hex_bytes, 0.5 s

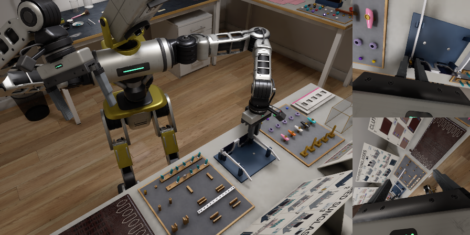R -218 366 459, 31 90 -32, -94 34 6, 110. L 261 733 717, 0 100 -1, -82 0 -58, 18. Base. Camera 799, -3 66 75, 100 5 0

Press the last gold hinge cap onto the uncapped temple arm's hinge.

80080080080080080000080381B6A9800800800D4F800800800
